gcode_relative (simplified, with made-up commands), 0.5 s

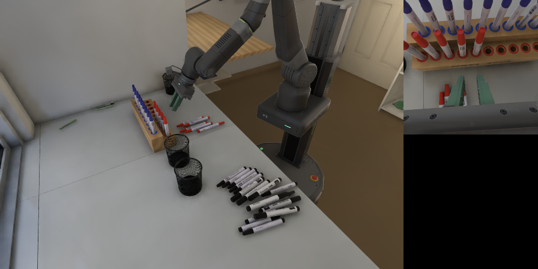R 581 -280 924, 46 -25 -85, -34 -94 9, 20. Base. Camera 1084 435 1503, -51 -56 -65, -71 70 -4

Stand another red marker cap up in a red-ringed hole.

G91 G1 X-14.2 Y17.1 Z-5.1 A6.4 B18.7 C0.0 S20.4
